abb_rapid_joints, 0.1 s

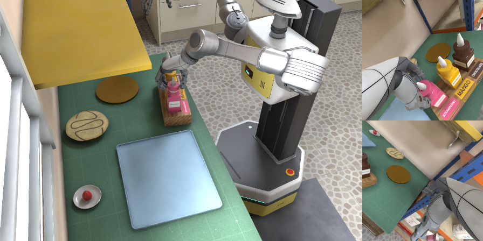R joints 82 119 -48 112 -70 81 -158, 407 -419 1064, 0 0 -100, 100 0 0, 104, tips 9 -10 133, 25 112 135, 7 113 135, -11 113 131. L joints 128 62 -98 126 95 -49 58, 545 28 997, -2 0 -100, -81 59 1, 48, tips 13 -19 134, 25 -82 136, 6 -83 136, -11 -83 131. Torso joints 482. Base. Camera 959 938 1815, -31 -63 -71, -90 44 0
T_ROB_R: MoveAbsJ [82.4,119.2,-48.0,112.0,-69.8,81.0,-158.3], vmax, fine, tool0;
T_ROB_R: g_MoveTo 103.7;
T_ROB_R: Set_thumb [8.8,-10.0,133.1];
T_ROB_R: Set_index [24.9,112.3,134.9];
T_ROB_R: Set_middle [6.5,112.7,135.3];
T_ROB_R: Set_ring [-11.4,113.1,131.3];
T_ROB_L: MoveAbsJ [128.0,62.1,-97.9,125.5,95.1,-49.3,57.7], vmax, fine, tool0;
T_ROB_L: g_MoveTo 47.8;
T_ROB_L: Set_thumb [13.3,-18.6,134.3];
T_ROB_L: Set_index [24.6,-82.4,135.6];
T_ROB_L: Set_middle [6.3,-82.7,135.8];
T_ROB_L: Set_ring [-11.0,-82.5,131.3];
Set_torso [481.6];
Set_base [0.0,0.0,0.0];

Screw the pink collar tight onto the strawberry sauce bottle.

T_ROB_R: MoveAbsJ [82.4,119.2,-48.0,112.0,-69.8,81.0,-158.4], vmax, fine, tool0;
T_ROB_L: MoveAbsJ [133.9,56.8,-102.3,127.3,88.7,-60.6,89.5], vmax, fine, tool0;
T_ROB_L: g_MoveTo 47.6;
T_ROB_L: Set_thumb [13.2,-18.9,134.3];
T_ROB_L: Set_index [24.6,-82.0,135.6];
T_ROB_L: Set_middle [6.3,-82.7,135.7];
T_ROB_L: Set_ring [-11.0,-82.9,131.2];
Set_base [-0.1,0.1,0.0];
